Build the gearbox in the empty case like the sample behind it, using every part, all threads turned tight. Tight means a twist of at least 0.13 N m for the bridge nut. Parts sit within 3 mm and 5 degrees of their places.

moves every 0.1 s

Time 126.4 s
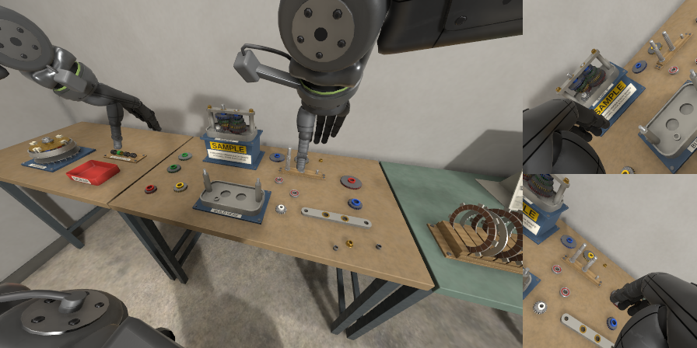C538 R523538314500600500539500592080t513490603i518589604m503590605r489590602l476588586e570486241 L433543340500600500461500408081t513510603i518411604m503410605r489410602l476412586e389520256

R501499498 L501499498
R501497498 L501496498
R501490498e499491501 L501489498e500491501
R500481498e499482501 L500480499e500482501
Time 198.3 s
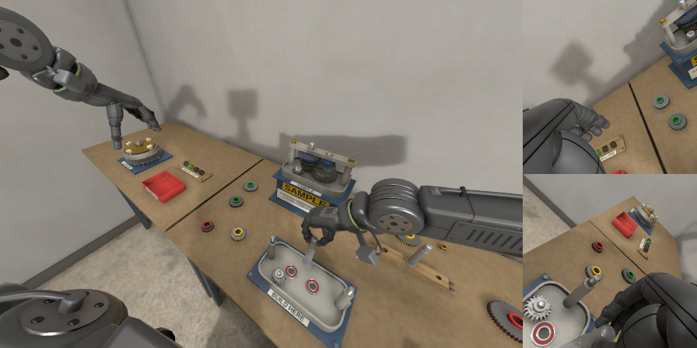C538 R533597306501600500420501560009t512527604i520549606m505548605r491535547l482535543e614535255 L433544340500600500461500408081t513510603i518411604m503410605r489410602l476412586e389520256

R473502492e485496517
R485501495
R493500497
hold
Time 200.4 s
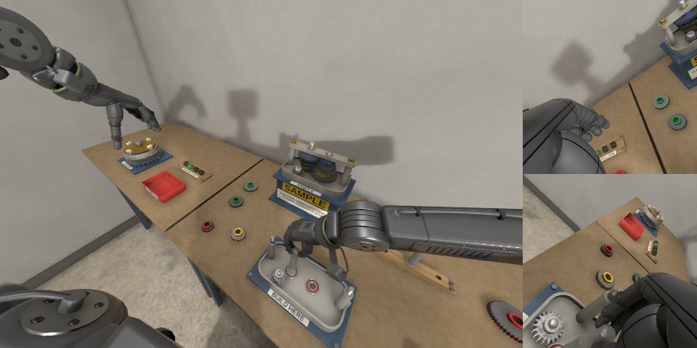C538 R525606305500600500420500560010t512526604i520549606m505548605r491535547l482535543e609540262 L433544340500600500461500408081t513510603i518411604m503410605r489410602l476412586e388520256

Ri500501500m500501500
R500497499t500499500i500502500m500502500
R500491499t500499500i500503500m500503500
R501484498t500498500i500503500m500503500
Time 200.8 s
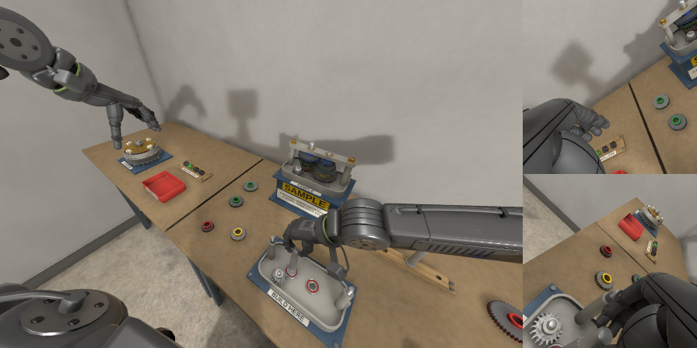C538 R525604305500600501420500560015t512524605i520552606m505551605r491535547l482535543e609539261 L433544340500600500461500408081t513510603i518411604m503410605r489410602l476412586e388520256

R502479498t501492500i500509500m500509500r500500502l500499501e501485494
R505476498t501488499i500511499m500511500r500499503l500499505
R519481500t501493500r500498504l500499504
R537488501t500498500i500504500r500499505
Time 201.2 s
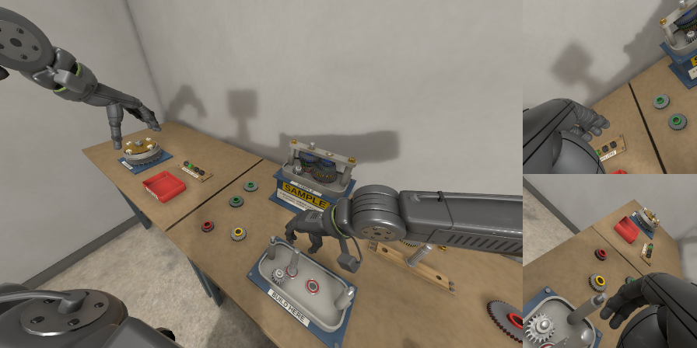C538 R529597305500600501420500560035t513514604i520562605m505561605r491534551l482533547e611535258 L433544340500600500461500408081t513510603i518411604m503410605r489410602l476412586e389520256

R557496502i500501500l500500501
R571502503t500502500r500501503l500500501
R578506503r500500502l500500501e530521453
R580508503l500500501e525520454
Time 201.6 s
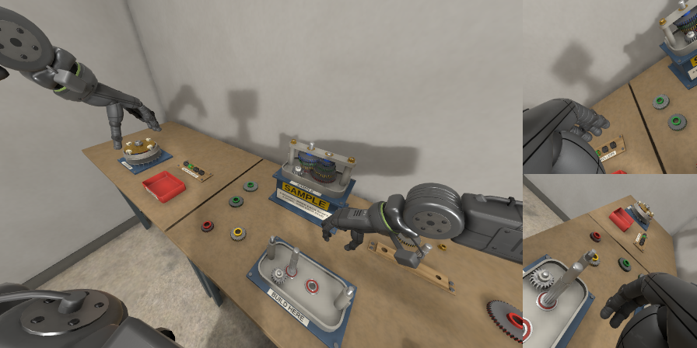C538 R553598307499600501420499560034t513516605i520562605m505562605r492534555l481533548e622540243 L433544340500600500461500408081t513510603i518411604m503410605r489410602l476412586e388520256

R580508503r500500501l501500501e519519459
R580508504e515519463
R581509504l501500501e510516471
R581509504
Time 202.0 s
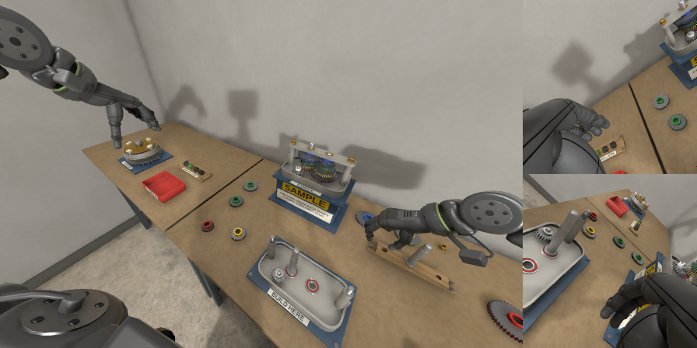C538 R582601309499600501420499560034t513516605i520563605m505562605r492534555l482533549e628547229 L433543341500600500461500408081t513510603i518411604m503410605r489410602l476412586e388520256

R580509504
R578509504
R571508503
R561507502e499504504
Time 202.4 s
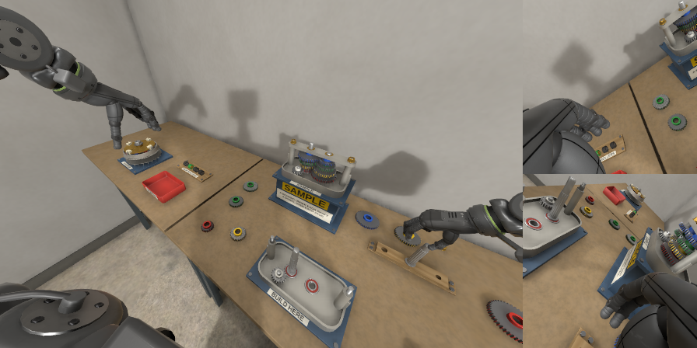C538 R609604310499600501420499560034t513516605i520563605m505562605r492534555l482533549e629552225 L433543341500600500461500408081t513510603i518411604m503410605r489410602l476412586e388520256

R545505501
R532503502
R518501501
R510501500
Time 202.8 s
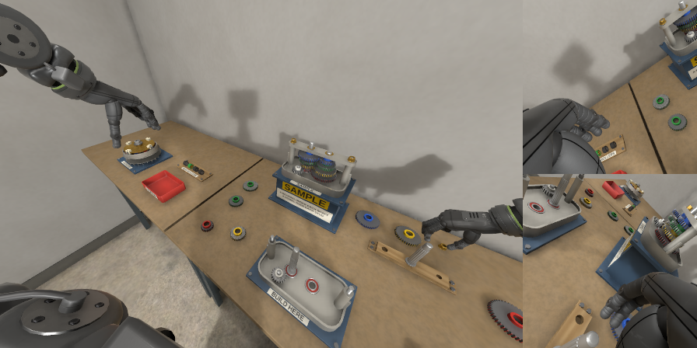C538 R620605311499600501420499560034t513516605i520563605m505562605r492534555l482533549e629552226 L433543340500600500461500408081t513510603i518411604m503410605r489410602l476412586e388520256

hold
R502499499
hold
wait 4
R499499500
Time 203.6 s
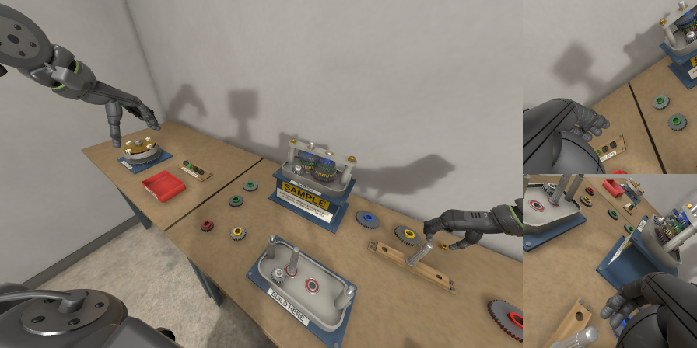C538 R621605311500600500420500560034t513516605i520563605m505562605r492534555l482533549e629552227 L433543340500600500461500408081t513510603i518411604m503410605r489410602l476412586e388520256

hold
hold
R499500499
hold
hold
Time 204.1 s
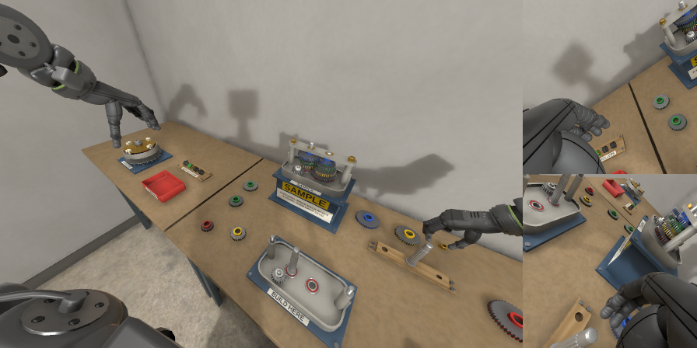C538 R621605311500600501420500560034t513516605i520563605m505562605r492534555l482533549e629552227 L433543340500600500461500408081t513510603i518411604m503410605r489410602l476412586e388520256

R498494500
R496492501
R495500502
R494512503
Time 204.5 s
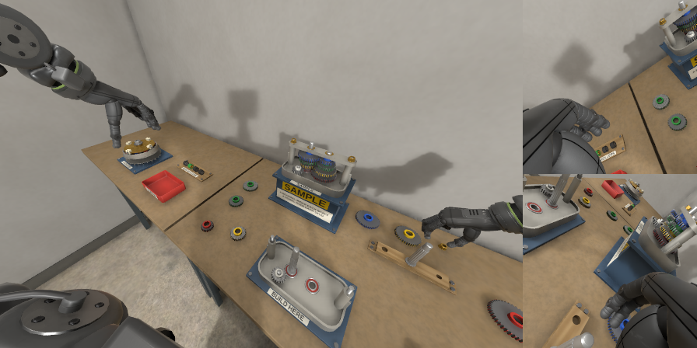C538 R620604312500600501420500560034t513516605i520563605m505562605r492534555l482533549e629552227 L433543340500600500461500408081t513510603i518411604m503410605r489410602l476412586e388520257

R496519502
R498519501
R499518499499500500500
R499516499
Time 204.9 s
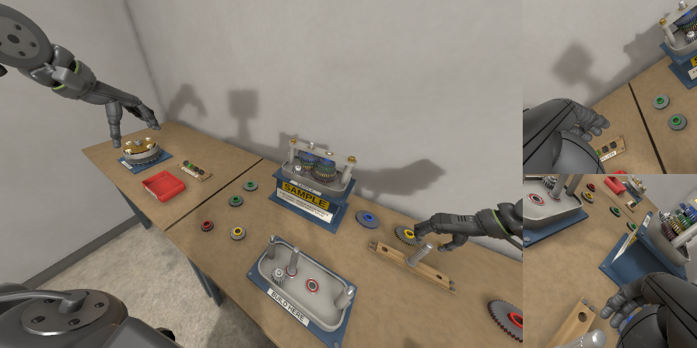C538 R619611313500600500420500560034t513516605i520563605m505562605r492534555l482533549e628554229 L433543340500600500461500408081t513510603i518411604m503410605r489410602l476412586e388520256

R499512498
R500508499
hold
hold
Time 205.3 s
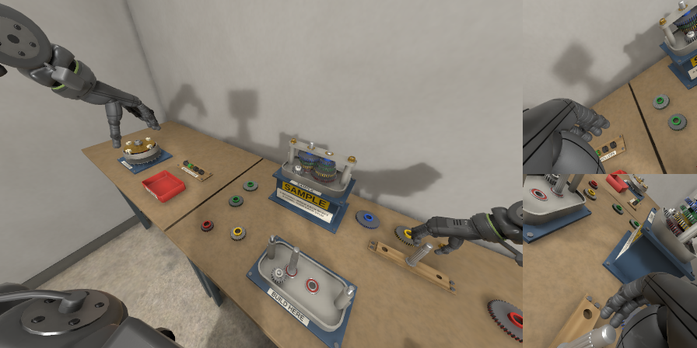C538 R619614313500600499420500560034t513516605i520563605m505562605r492534555l482533549e628556229 L433543340500600500461500408081t513510603i518411604m503410605r489410602l476412586e388520256

hold
Rt500503500i500498500m501497500
Rt500505500i500495500m501495500
Rt500505500m500495500
Rt500505500i500495500m500495500
Rt500504500i500495500m500495500
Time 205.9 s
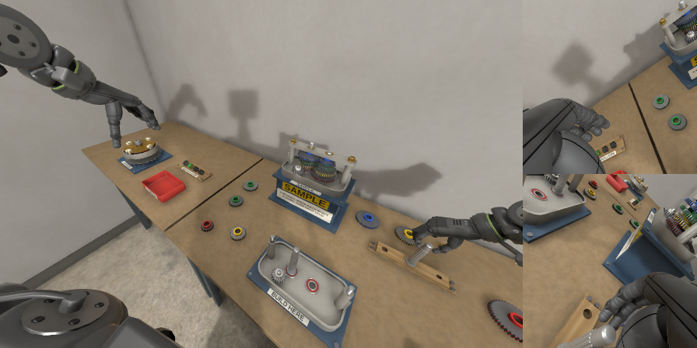C538 R619614313500600499420500560023t513521605i520557605m505557605r492534555l482533549e628556229 L433543340500600500461500408081t513510603i518411604m503410605r489410602l476412586e388520256

Rt499504500i500495500m500495500
Rt499504500i500495500m500495500
Rt500505500i500495500m500495500
Rt500505500i500495500m500495500
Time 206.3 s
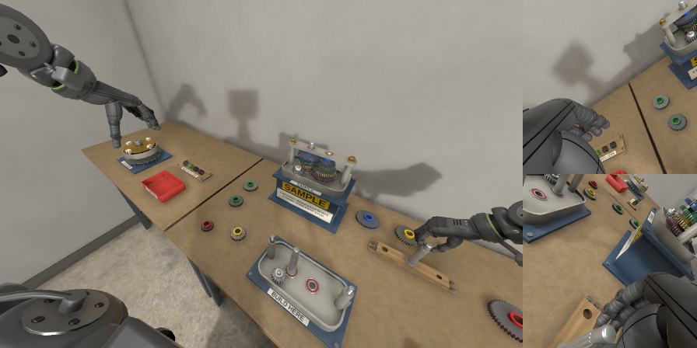C538 R619614313500600500420500560013t512525605i520551605m505551606r492534555l482533549e628556229 L433543340500600500461500408081t513510603i518411604m503410605r489410602l476412586e388520256

Rt500500499i500495500m500499500
Rt500505498i500498499m500497498
Rt501512496i499497498m500495497r500500498l500500499
Rt502516496i499496498m499494497l500500498
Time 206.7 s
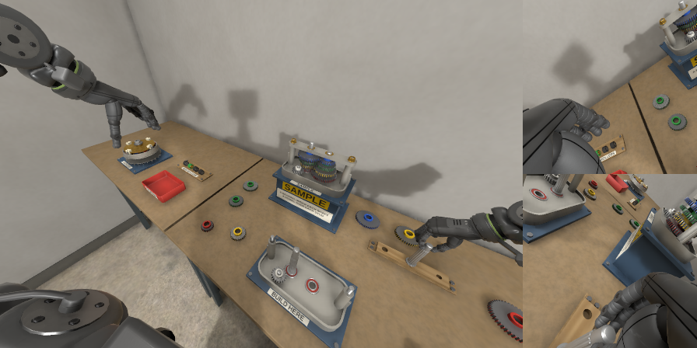C538 R619614313500600499420500560011t512526604i520550605m506549605r492534555l482533549e628556229 L433543340500600500461500408081t513510603i518411604m503410605r489410602l476412586e388520256

Rt501512497m499496498r500500497
Rm499495498l501500498
R499498499r500500498l501500498
R499495499r500500498
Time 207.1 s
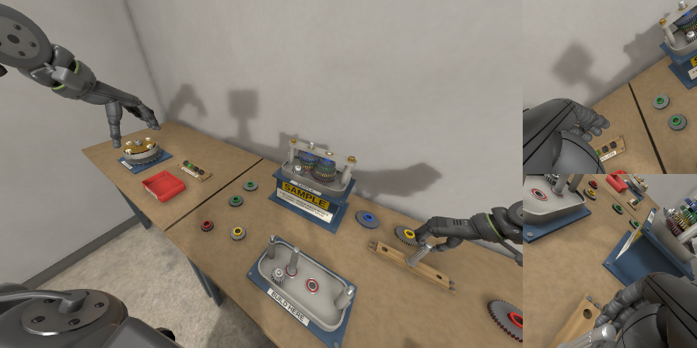C538 R619614313500600499420500560010t513527604i520550605m505550605r492534552l483533547e628556229 L433543340500600500461500408081t513510603i518411604m503410605r489410602l476412586e388520256

R499487499
R497480498t501511497i498494498m500494498r500500498l500500498
R487476496501499500500t501513496i498493497m500494497r500500498e501487495
R473476493500498500500t501514495i498492497m500493497r500500498l500500498
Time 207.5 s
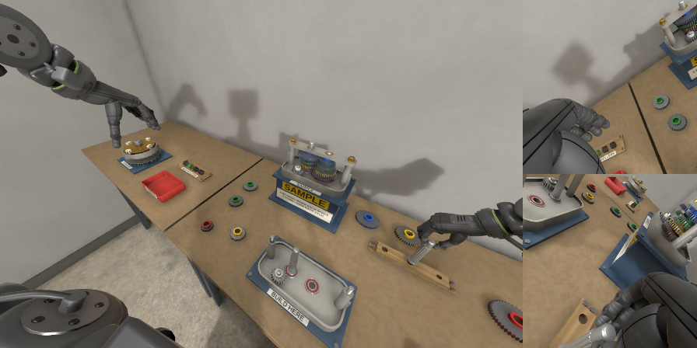C538 R617609312500600500420500560010t513528604i520550605m505549605r492534550l482534545e628554228 L433543340500600500461500408081t513510603i518411604m503410605r489410602l476412586e388520256

R452478488500497500500r500501498l500501499
R436480485500496500500l500501499
R425482482500495501500
R420485481500495501500e499489501
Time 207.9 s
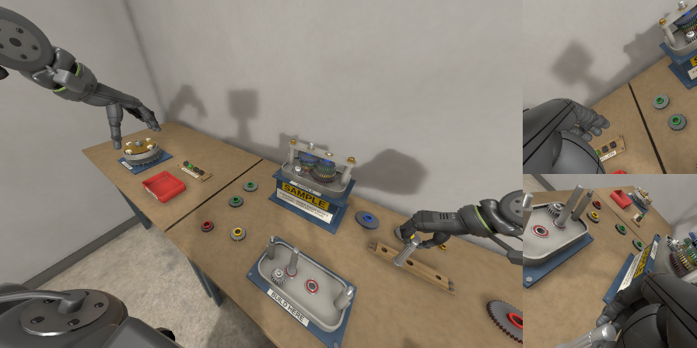C538 R597602308501600500417501556009t513528604i519550605m505549605r492535548l482534543e629550224 L433544340500600500461500408081t513510603i518411604m503410605r489410602l476412586e388520256

R418489481500495501500r500501499l500501499e497488509
R417493481500495501500e495487517
R417497480500494501500e492488526
R419501480500494501500e489488533
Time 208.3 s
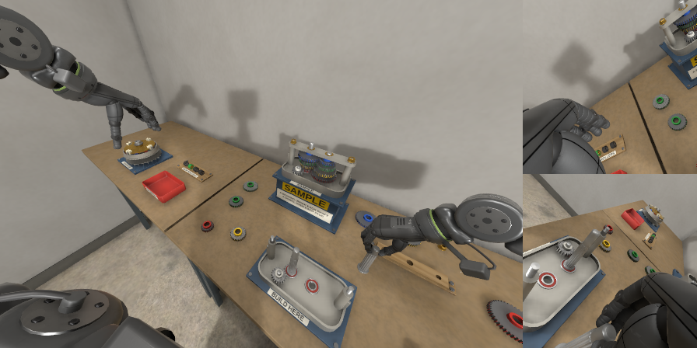C538 R568600301501600500414501551009t513528604i519550605m505549605r492535547l482535542e627546229 L433543341500600500461500408081t513510603i518411604m503410605r489410602l476412586e388520256

R426503482500495501500e486488537
R435505484500496501500e484489538
R450504487500497501500
R465503490500498501500
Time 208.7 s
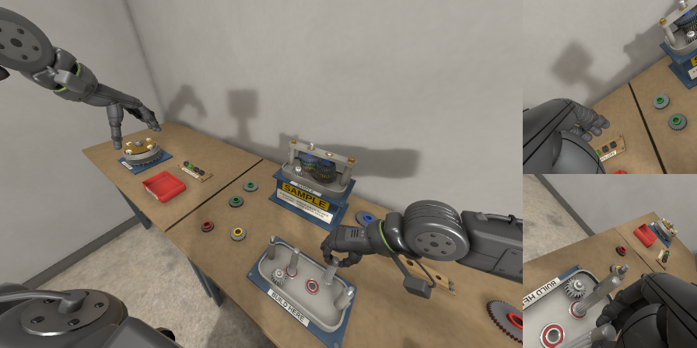C538 R544602296501600500411501546009t513528604i519550605m505549605r492535547l482535542e623542242 L433544340500600500461500408081t513510603i518411604m503410605r489410602l476412586e388520256

R479502494
R489501496500499501500
hold
R498499498
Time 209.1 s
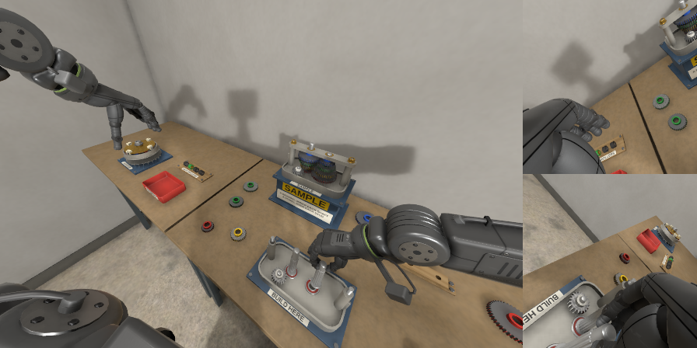C538 R538603295500600500411500545009t513528604i519550605m505549605r492535547l482535542e620541246 L433544340500600500461500408081t513510603i518411604m503410605r489410602l476412586e388520256

hold
hold
hold
hold
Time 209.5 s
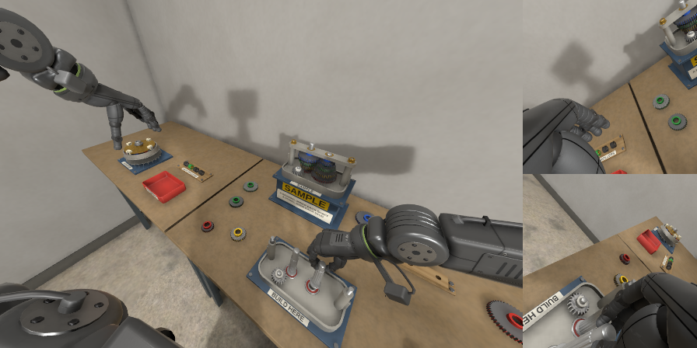C538 R538603295500600500411500545009t513528604i519550605m505549605r492535547l482535542e620541246 L433544340500600500461500408081t513510603i518411604m503410605r489410602l476412586e388520256

hold
R501499499
R502499498t500514495r499501499
hold
hold
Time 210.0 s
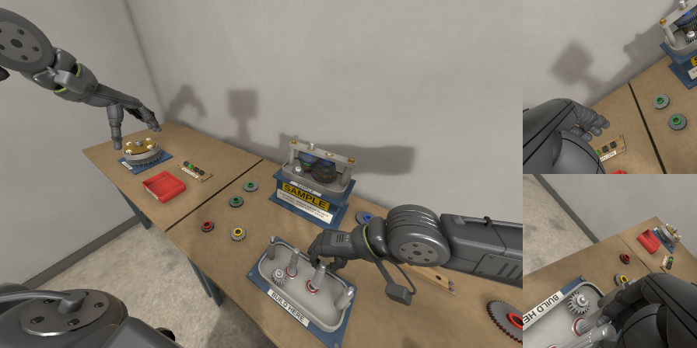C538 R538603294500600500411500545009t512528604i519550605m505549605r491536547l482535542e620541246 L433544340500600500461500408081t513510603i518411604m503410605r489410602l476412586e388520256

hold
hold
R499504501
R498510502
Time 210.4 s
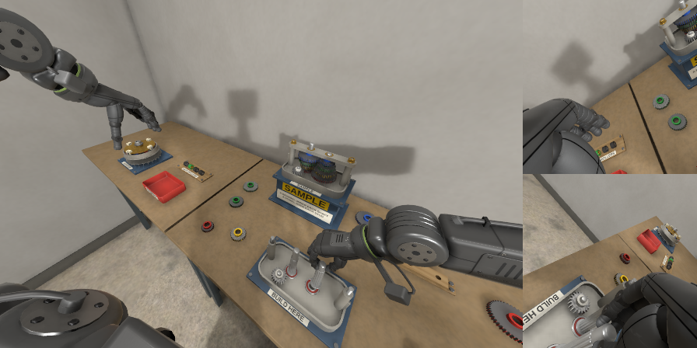C538 R538604295500600500411500545009t512528604i519550605m505549605r491536547l482535542e620542246 L433544340500600500461500408081t513510603i518411604m503410605r489410602l476412586e388520256

R498513503501500500500
R499512502
R500509501
R500508499
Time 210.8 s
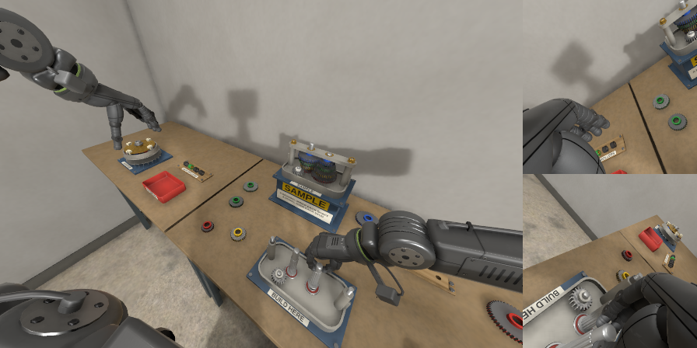C538 R538608296500600500411500545009t512528604i519550605m505549605r491536547l482535542e620544248 L433544340500600500461500408081t513510603i518411604m503410605r489410602l476412586e388520256

R501507498
R501506497
R502505497
R502504497
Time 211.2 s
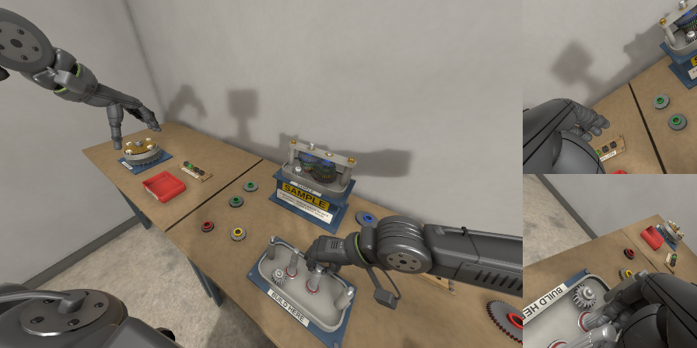C538 R538611296500600500411500545009t512528604i519550605m505549605r491536547l482535542e620546248 L433544340500600500461500408081t513510603i518411604m503410605r489410602l476412586e388520256

hold
hold
hold
hold
Li499500500m500506500r500501500
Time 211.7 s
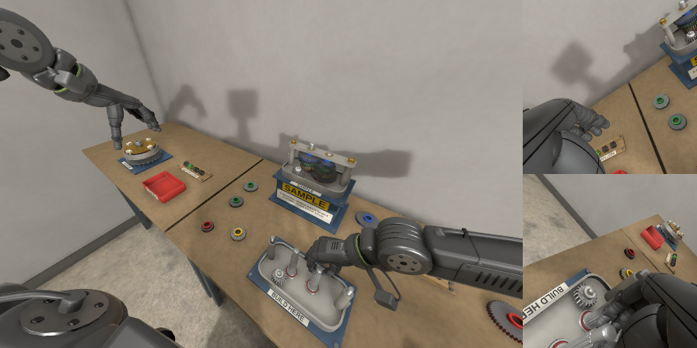C538 R538611295500600500411500545009t512528604i519550605m505549605r491536547l482535542e620546248 L433544341500600500461500408081t513510603i518411604m503411605r489410602l476412586e388520256

Li498500500m500528495r500517501l501507503
Li496500500m501547477r501544490l503531505
Li496500500m502543464r502553464l506551489
Lm503524467r502537457l505546464
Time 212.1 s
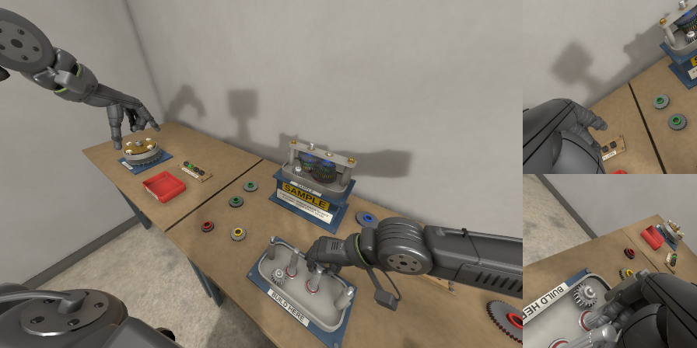C538 R538611295500600500411500545009t512528604i519550605m505549605r491536547l482535542e620546248 L433544341500600500461500408062t513510603i514411604m505460577r491462580l478456585e388520256

Lr501513466l505523461
Lm500502493l501503476
Lm500500495l499499492
R500500499t501510497i499494498m500495498 L501500498t500498501i500503501r500499498l500499497
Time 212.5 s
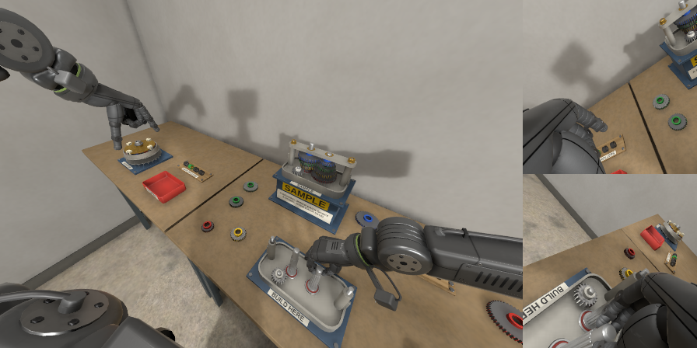C538 R538611295500600500411500545009t512528604i519550605m505549605r491536547l482535542e620546248 L433544341500600500461500408060t513511603i513412604m505463564r491467557l482467551e388520256

Rt500504499i500498499m500498499 L502506499500501499500t500492501i500509501l500500498
Rt500499500i500501500m500501500 L503516500499503498500t500489501i500512501
R500499498t500499500i500502500m500502500 L505534503498505496500t500488501i500510500r500500499
R500497499t500498500i500502500m500502500e498494501 L507551505497507494500
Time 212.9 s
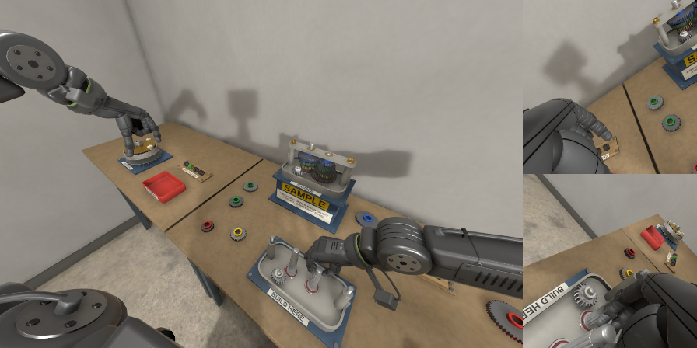C538 R538611295500600500411500545013t512525604i520552605m505551605r491536547l482535542e620546249 L434552342503600498458500409041t513498606i513426606m505463563r491466556l482467550e387523258

R500490499t500498500i500502500m500503500e500491498 L510564507496509492500i500499499
R501483499t500495500i500505500m500507500r500499501l500499501 L511571507496510491500t500497498i500502499
R503478498500502499500t501492500i500508500m500509500l501498502 L512574507495511491500t500499500i500507500
R509477496500505500500t501494500r500500504l500499503 L512575507495511492500t501482499i502524497m500500498r500500498l500500499
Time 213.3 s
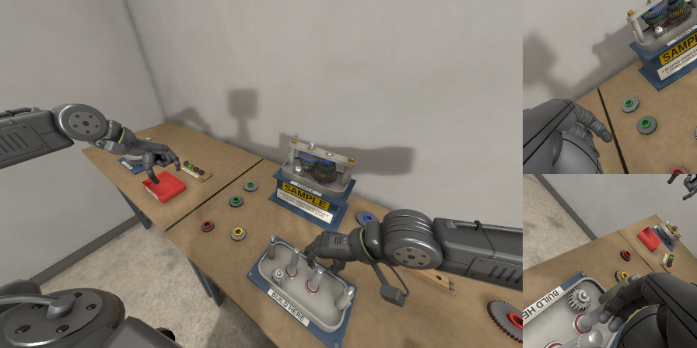C538 R539605295500600501411500546026t512519605i520558605m505559605r491535548l482534544e620542247 L438578344514599491446500416035t513494605i513431605m505463563r491466555l482467550e384533262

R525484492500509500500t501497500r500499503l501499505 L512575507495511492500t500498500i499500500m500501500r501500500l501500500
R541493489500513500500m501501500r500499506 L512575508494510492500i499493500r500500501
R550506487500514500500l500500503 L513575507494510492500m500500501r500500501l500500501
R549515488500514500500r500501503l500500501e516513454 L513574507494510493500
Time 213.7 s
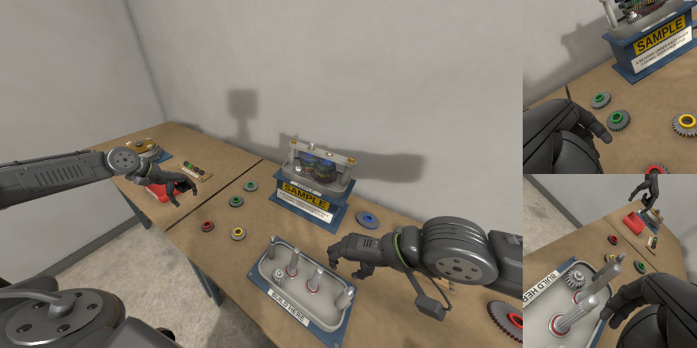C538 R553603292500600501420499560030t513518605i520561605m505561605r491534554l482534548e626543233 L443605347523596481435500424033t513492605i512429605m505464563r492466556l482467550e384544273

R538518490500512500500r500500502l500500501e511511464 L511568507495510494500
R526516493500509500500 L509559507495508495500
R515511496499505499500l500500501 L506544505497506496500
R508506497 L504530502498504497500
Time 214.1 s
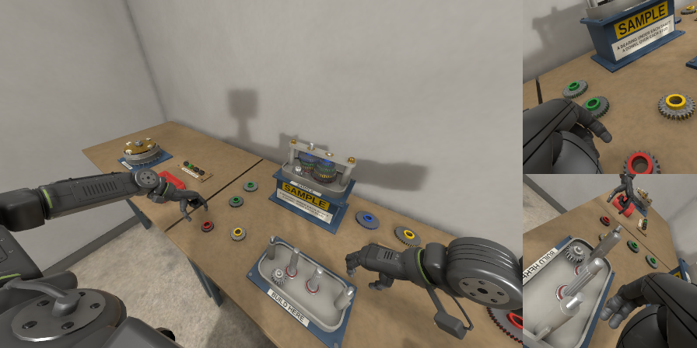C538 R562609290500600500426500567030t513518605i520561605m506561605r491534555l482533549e629547223 L446626350526592473428500431034t513492605i512428605m505463563r492466556l482467550e387556284

R504502498500501499500 L502517501
L502509500499501500500
hold
hold
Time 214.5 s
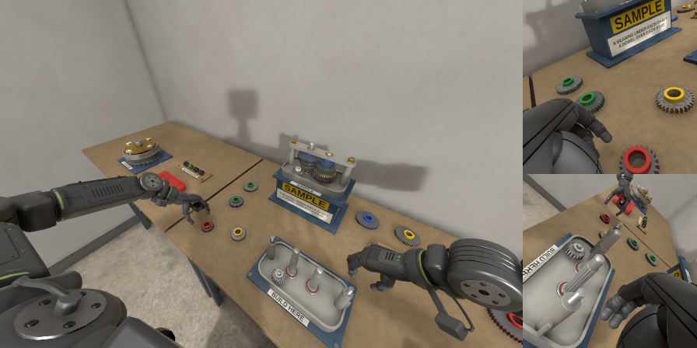C538 R562609290501600500427500568030t513518605i520561605m506561605r491534555l482533549e629547222 L446629350527592471427500432034t513492605i512428605m505463563r492466556l482467550e389559287

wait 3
L500499498
L500498497
hold
hold
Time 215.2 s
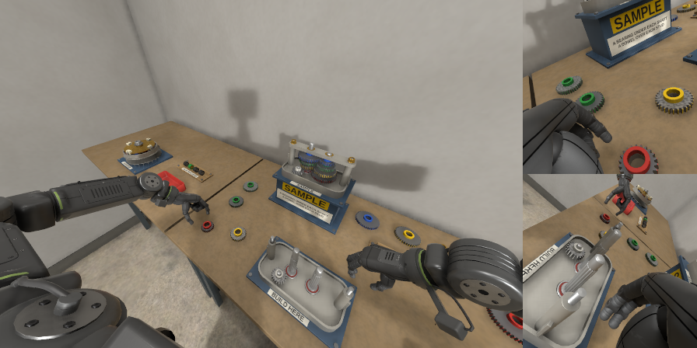C538 R562609290501600500427500568030t513518605i520561605m506561605r491534555l482533549e629547222 L446629350526592471427500432034t513492605i512428605m505463563r492466556l482467550e388558287

hold
L505505498
L509511496
L513517495
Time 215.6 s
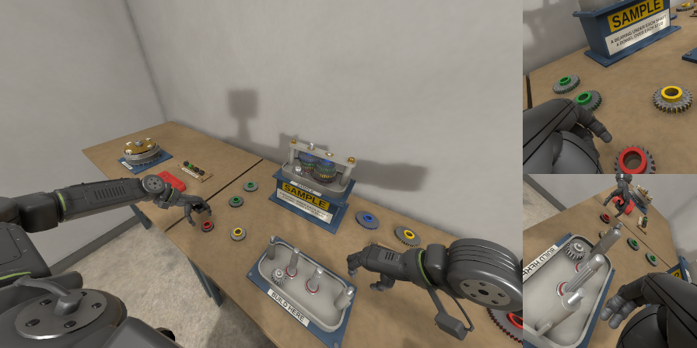C538 R562609290501600500427500568030t513518605i520561605m506561605r491534555l482533549e629547222 L448631349526592471427499432034t513492605i512428605m505463563r492466556l482467550e389559287

L513519495501500499500
L510518496
L506515497
L503511498
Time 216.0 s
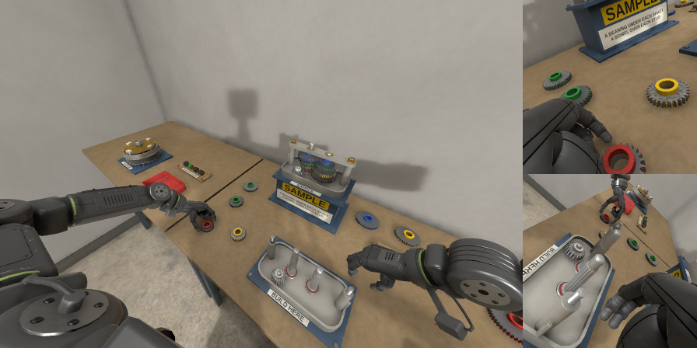C538 R562609290501600500427500568030t513518605i520561605m506561605r491534555l482533549e629547222 L451638348527592472427501432034t513492605i512428605m505463563r492466556l482467550e390562289

L502507498
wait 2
L500500499
hold
Lt499501500
Lt499497500i500503500
